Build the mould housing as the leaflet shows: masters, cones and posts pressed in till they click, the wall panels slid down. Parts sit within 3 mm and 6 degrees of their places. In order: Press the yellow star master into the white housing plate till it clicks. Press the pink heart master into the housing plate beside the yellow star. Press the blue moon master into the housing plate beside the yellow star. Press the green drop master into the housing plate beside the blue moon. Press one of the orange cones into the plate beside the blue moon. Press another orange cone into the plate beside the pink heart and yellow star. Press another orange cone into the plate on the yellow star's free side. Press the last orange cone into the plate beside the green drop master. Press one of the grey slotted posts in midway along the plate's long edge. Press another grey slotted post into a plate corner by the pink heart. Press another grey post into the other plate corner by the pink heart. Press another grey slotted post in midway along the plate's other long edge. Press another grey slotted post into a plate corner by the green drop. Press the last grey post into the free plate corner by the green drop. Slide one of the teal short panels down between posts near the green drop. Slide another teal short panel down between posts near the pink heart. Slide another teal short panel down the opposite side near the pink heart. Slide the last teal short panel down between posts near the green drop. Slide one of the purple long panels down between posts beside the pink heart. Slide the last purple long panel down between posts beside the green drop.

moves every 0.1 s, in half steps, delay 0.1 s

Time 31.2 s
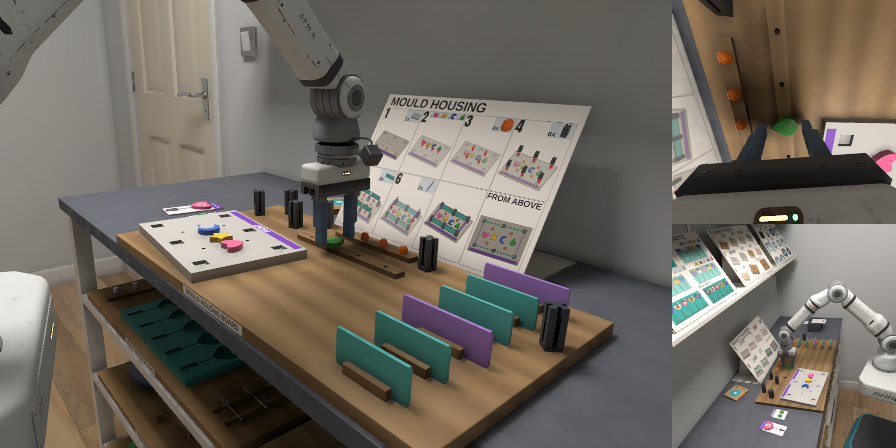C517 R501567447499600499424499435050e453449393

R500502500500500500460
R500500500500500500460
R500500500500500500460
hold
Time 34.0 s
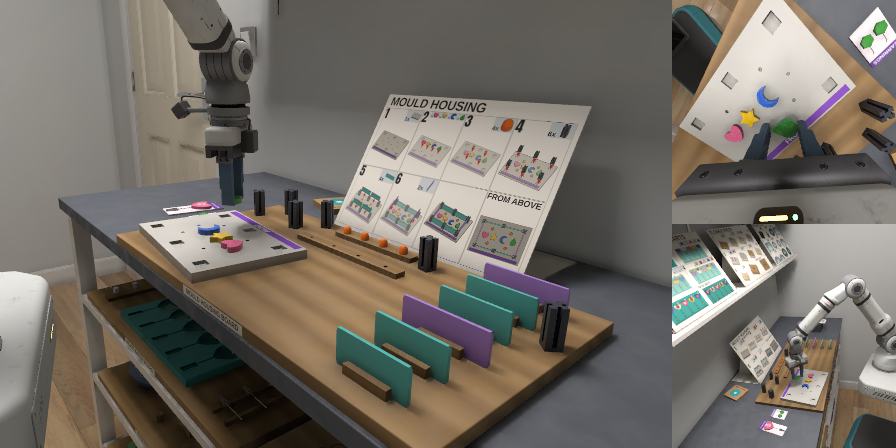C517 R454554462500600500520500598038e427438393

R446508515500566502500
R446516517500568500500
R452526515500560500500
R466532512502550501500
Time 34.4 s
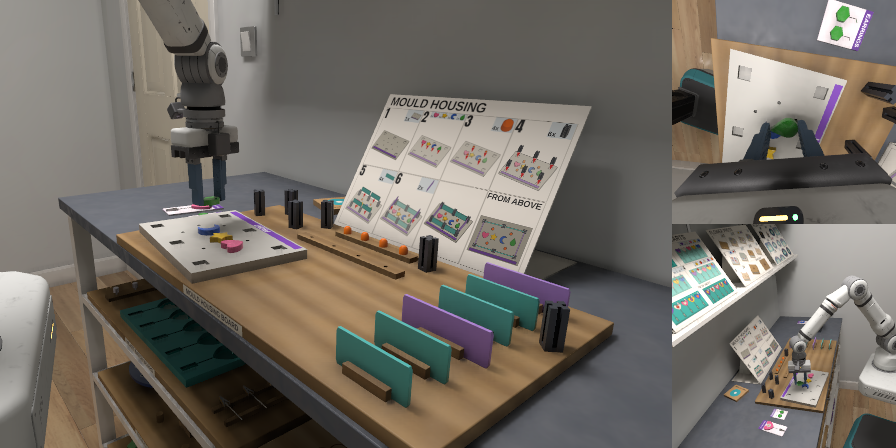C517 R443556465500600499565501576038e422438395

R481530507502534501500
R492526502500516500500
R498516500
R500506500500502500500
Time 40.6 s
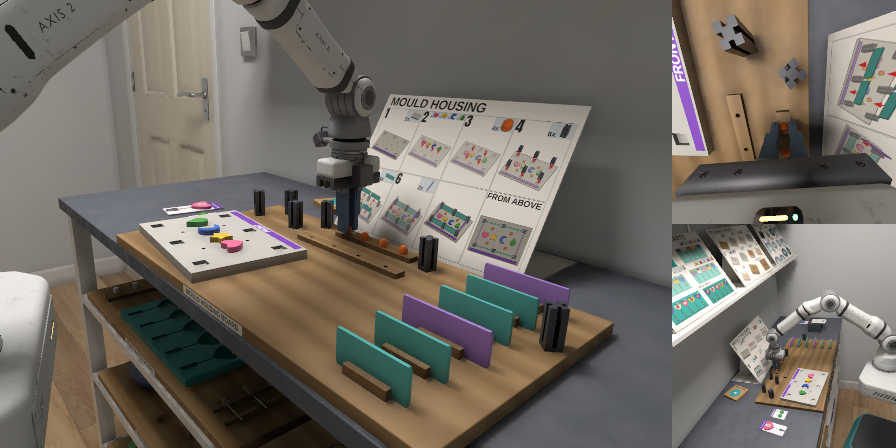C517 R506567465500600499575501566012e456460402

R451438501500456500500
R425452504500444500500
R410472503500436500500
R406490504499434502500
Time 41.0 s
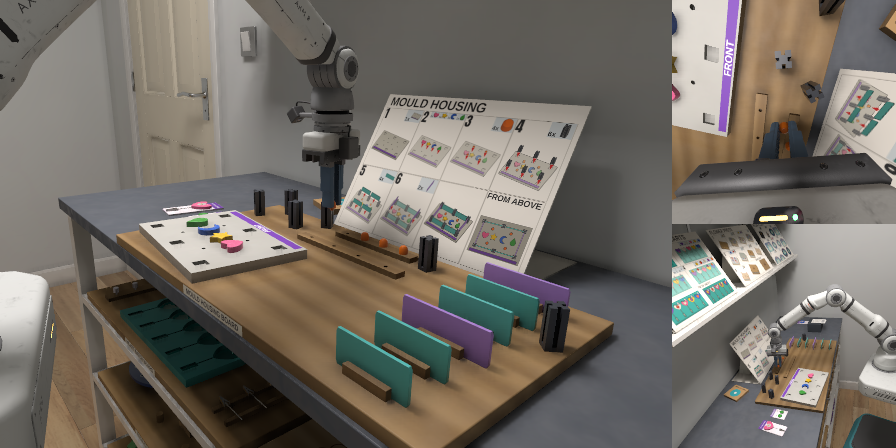C517 R497555465500600500553500585012e448451398

R408496503499434502500
R411500505500432500500
R409500505500432500500
R406502504500434502500
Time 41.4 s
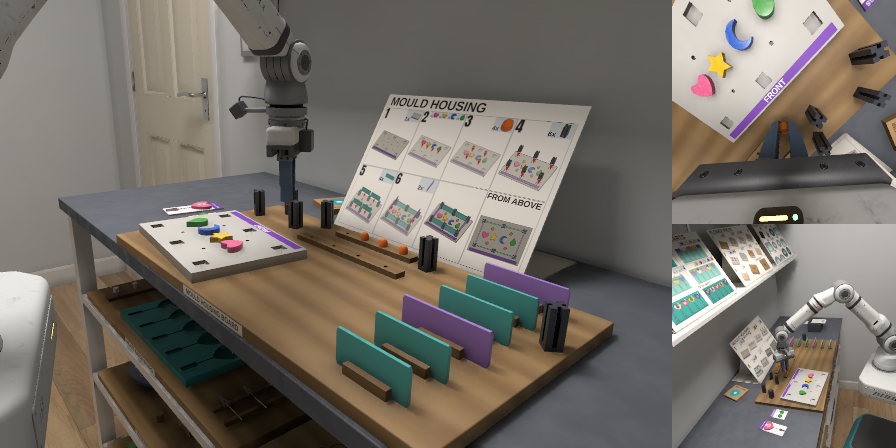C517 R477554466500600500505500600012e438444397

R408506503500438502500
R417512503500446500500
R429520503498454500500
R451530501499466502500
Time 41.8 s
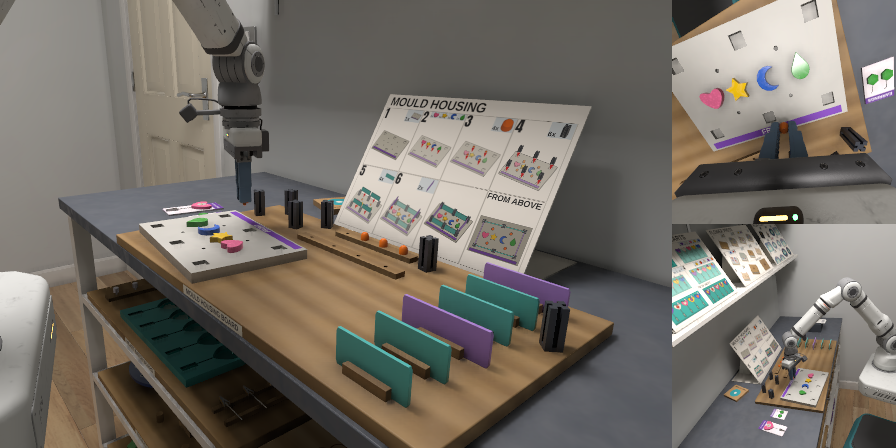C517 R457555467500600500460500592012e429441397

R471534501500478502500
R486530501500488500500
R496520501
R500508500
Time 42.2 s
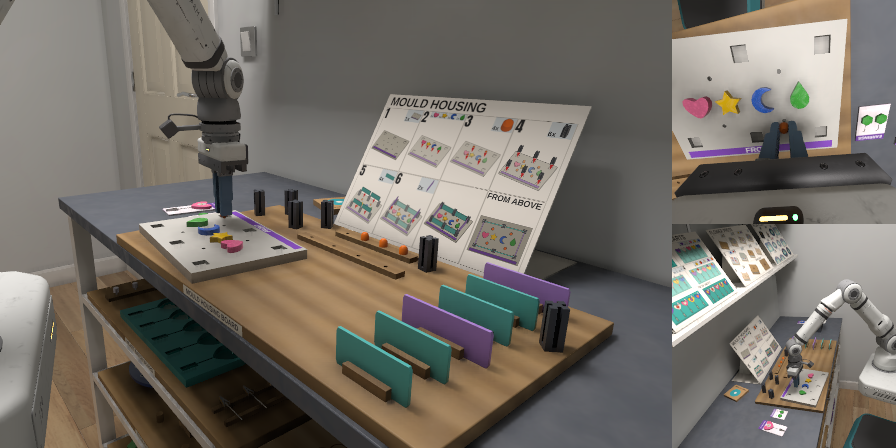C517 R450562467499600499444500583012e427442399

hold
R500500500
hold
hold
R500504500
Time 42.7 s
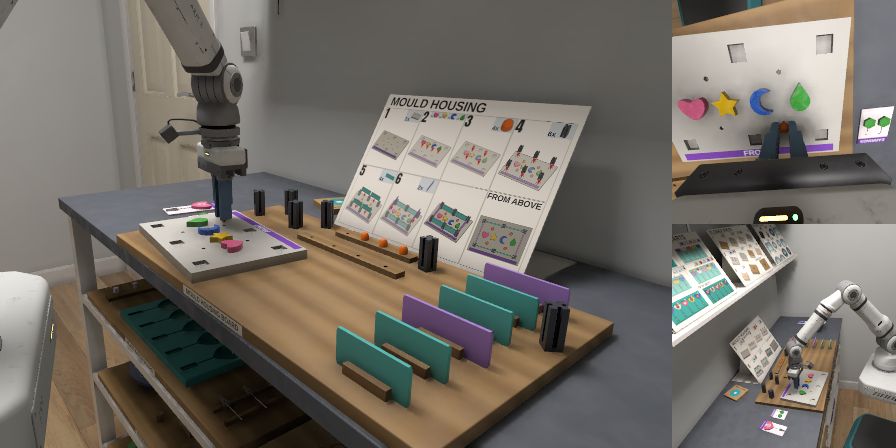C517 R450563467499600499444500583012e427443400

R500510500
R500514500
R500512500
R500514500
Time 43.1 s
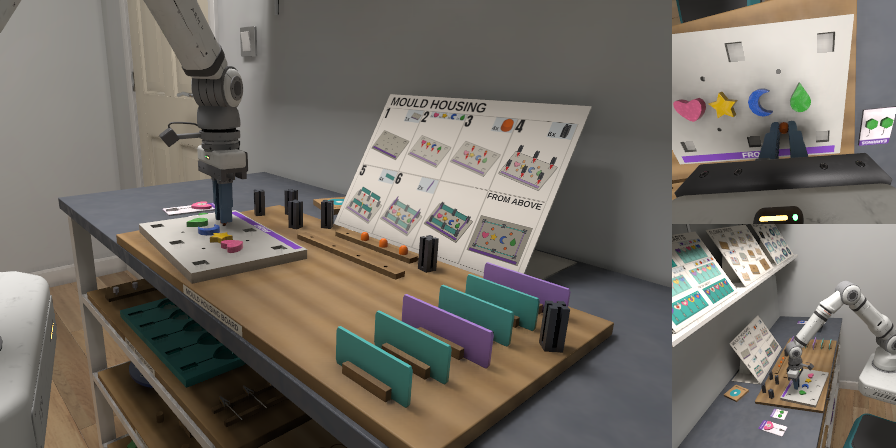C517 R450565467499600499444500583012e427444401

R502520500
R502526500
R502530500
R502534500
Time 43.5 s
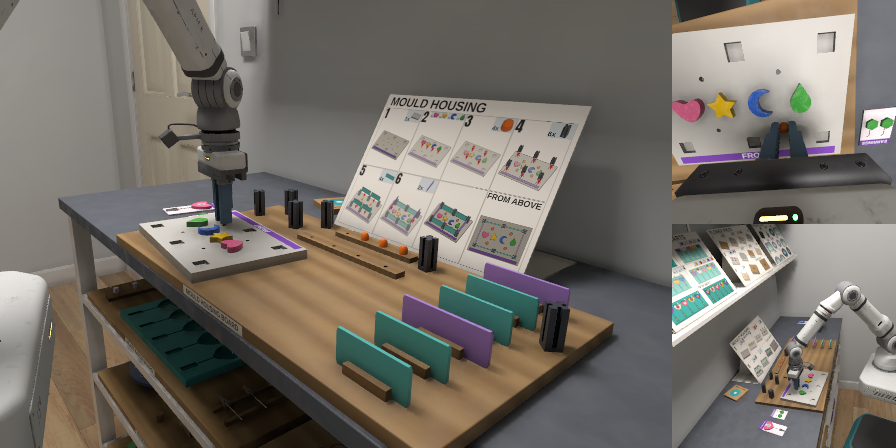C517 R450565467500600500444500583012e427444401

hold
R500512502
R500502500
R500500500
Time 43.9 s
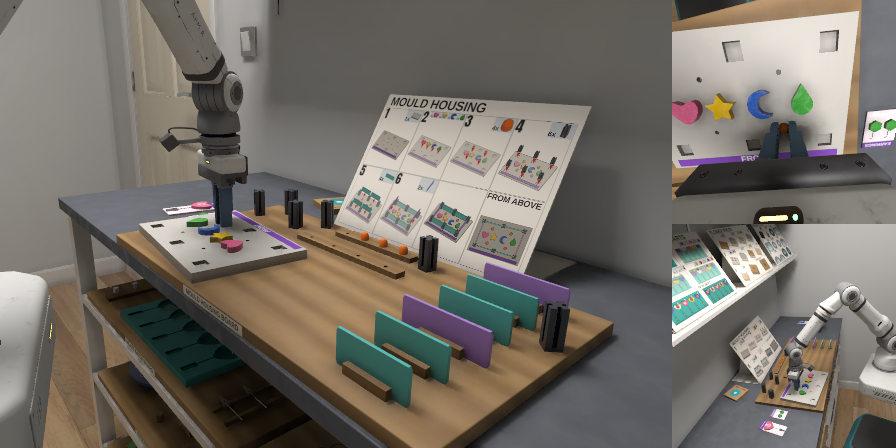C517 R450567467499600499444500583013e428445402

hold
hold
R500500500500500500510
hold
hold
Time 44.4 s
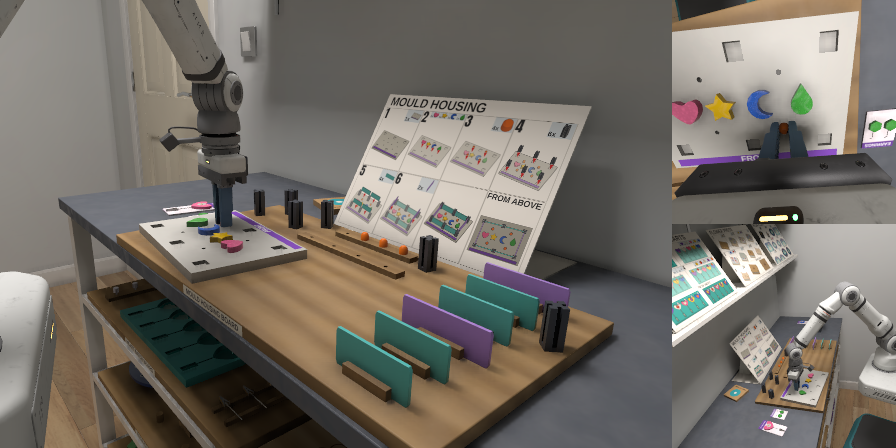C517 R450567467499600499444500583012e427444402

hold
R500490500
R502474500
R516460498500498500507
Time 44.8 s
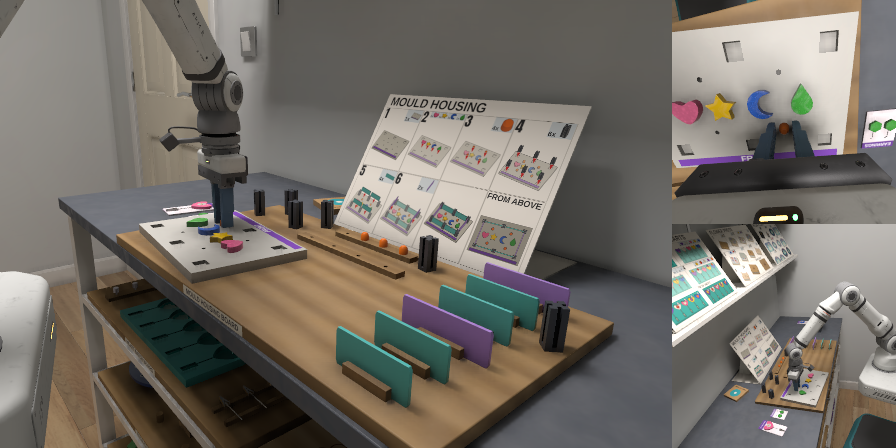C517 R450566467499600499444500583023e427444401

R539454493
R569460488500498500500
R595476484500496500500
R613490481500494500500
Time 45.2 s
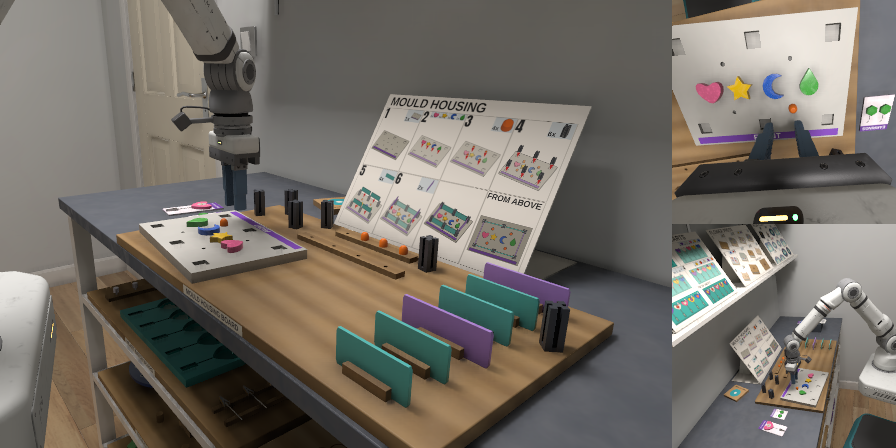C517 R458557466499600500443500582030e430441397

R619498480500494500500
R616500479500494500500
R614500479500494498500
R608500480500494498500
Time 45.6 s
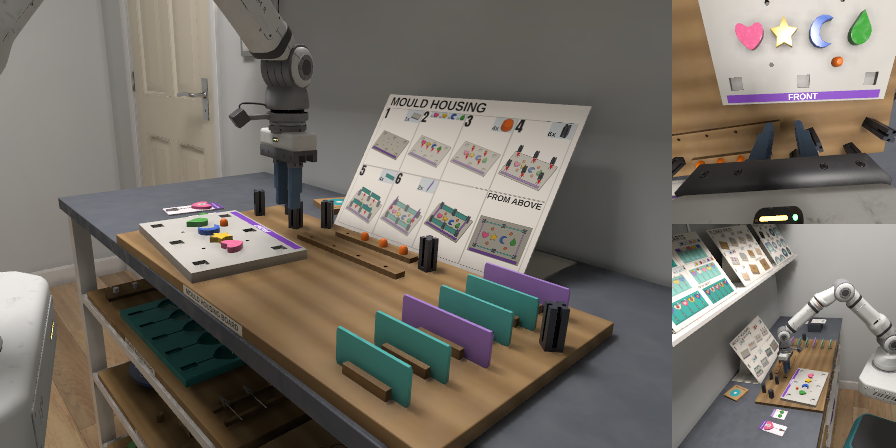C517 R483556462499600500439499579030e442445395

R599502483500494498500
R587506485
R575510488500498500500
R557516490500498500500
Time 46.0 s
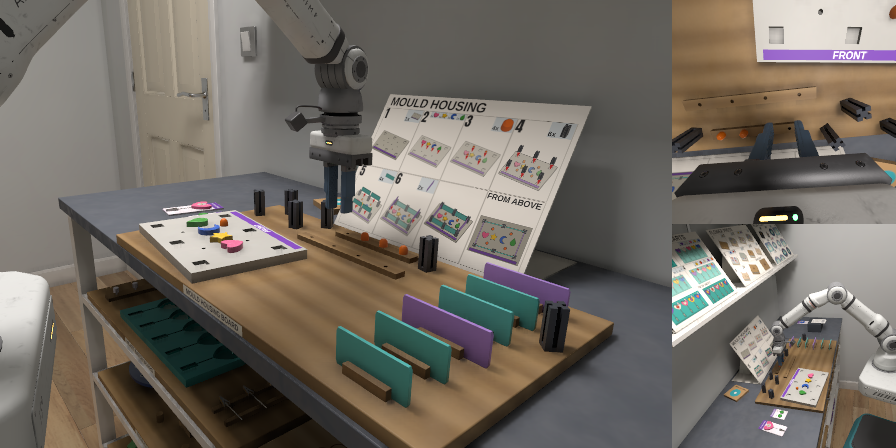C517 R504557458499600500436500577030e452451395

R537524493
R520524497500498498500
R510520498
R502512500
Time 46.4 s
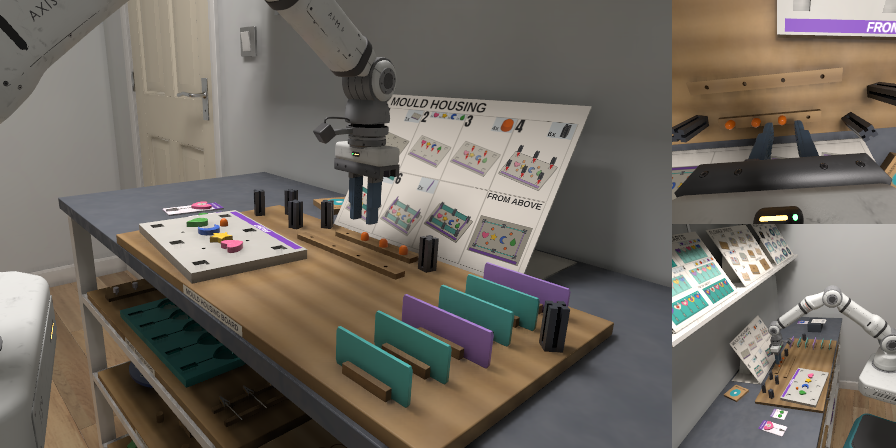C517 R513561456499600500435500576030e458456396

hold
R498502500
hold
hold
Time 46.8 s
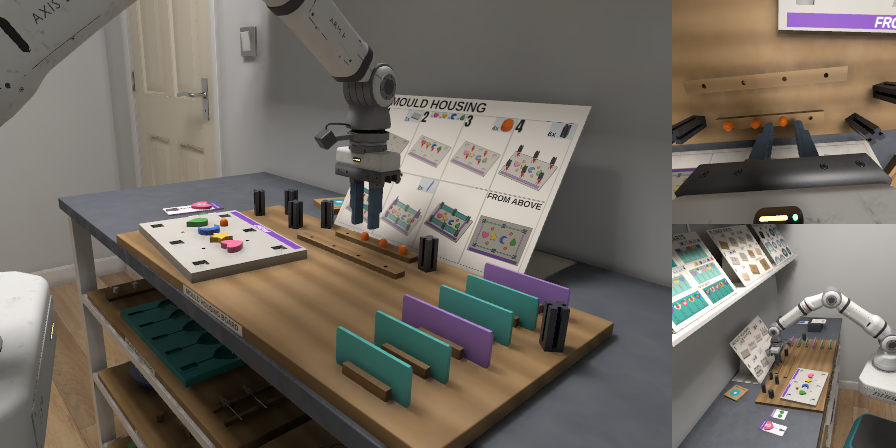C517 R514563456499600500435500576030e459457397

R501510498500500500495
R501522498
R500526498
R500518500
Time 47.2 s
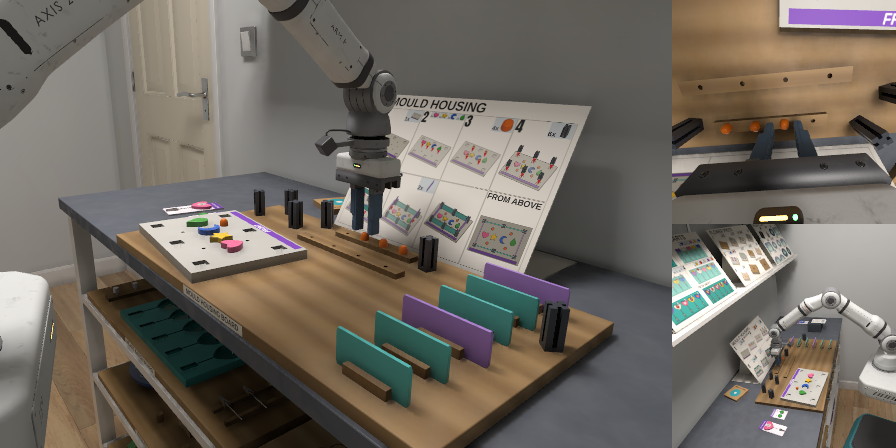C517 R514566456499600500435500576025e459458397

R500510500
R500504500500500500475
hold
hold
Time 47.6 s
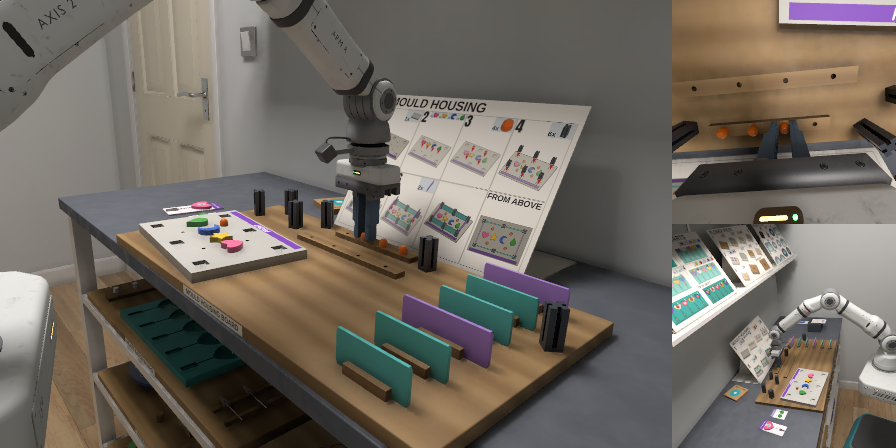C517 R514568456499600500435500576014e460459398

hold
R500498500
R500482500
R496464499500502500500
R476446495
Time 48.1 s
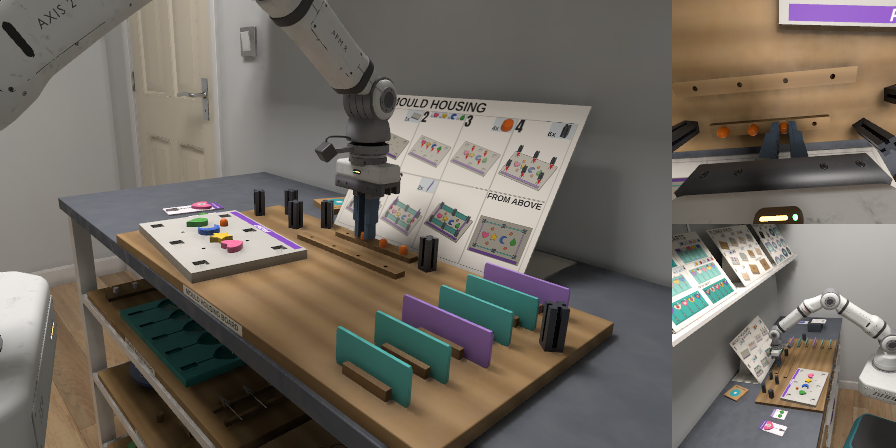C517 R514567456499600499435500576012e460459397

R453440491500504500500
R420450484500506500500
R396470479500506500500
R383488476498506500500
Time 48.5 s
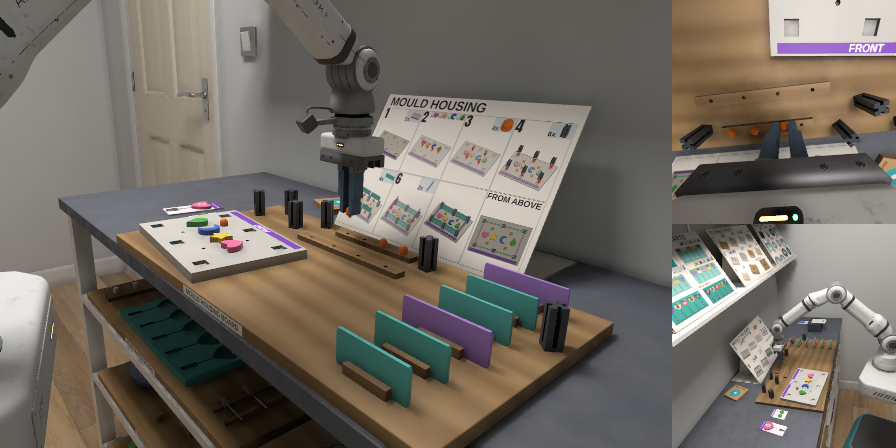C517 R504556454500600500437500578012e452449393

R383498476499506502500
R392504478500506502500
R403506482500506502500
R416514485500506502500
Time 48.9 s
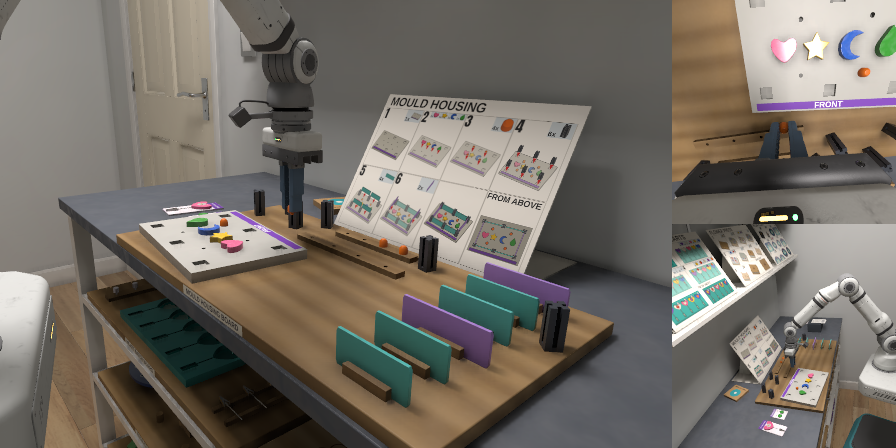C517 R480554449500600500441500581012e438438388

R434522489
R455530492500502500500
R474534494
R489528498
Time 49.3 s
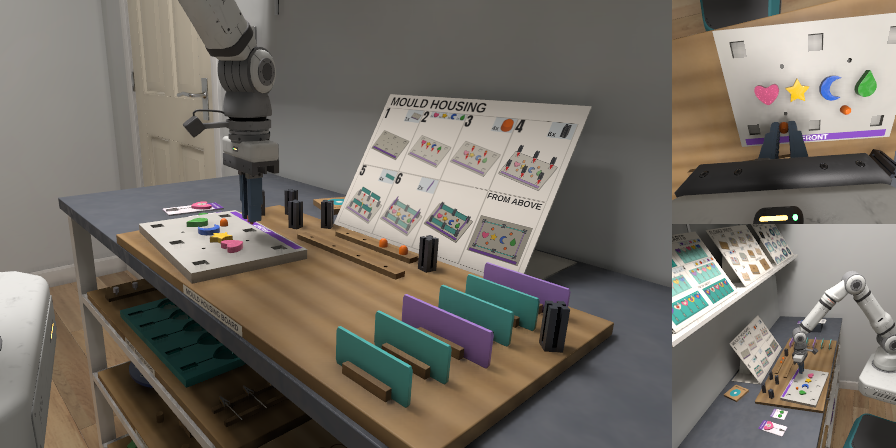C517 R465559447500600500443500582012e432436387

R498520499
R500510500
hold
hold
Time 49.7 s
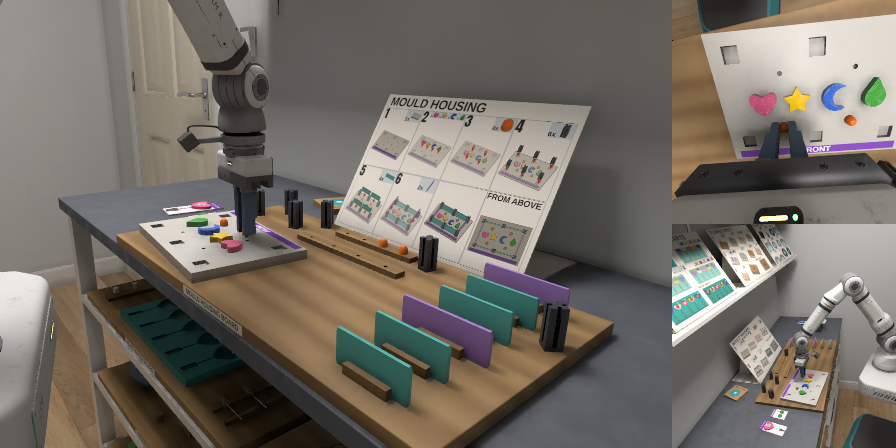C517 R464563446500600500443500582012e433437389

R502504501
R502508501
R502510501
R500510500
